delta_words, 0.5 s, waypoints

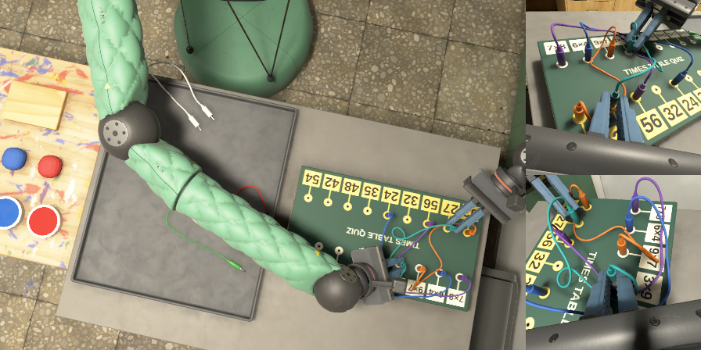R 288 1068 -61, 74 66 16, 22 0 -98, 11. L 414 1064 28, -61 52 -60, -70 0 71, 11. Base. Camera 1137, 0 99 13, 100 0 0

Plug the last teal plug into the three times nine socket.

R down 10 near 1 tipleft 1 close 11 L down 11 tipaway 1 close 10 B500500500
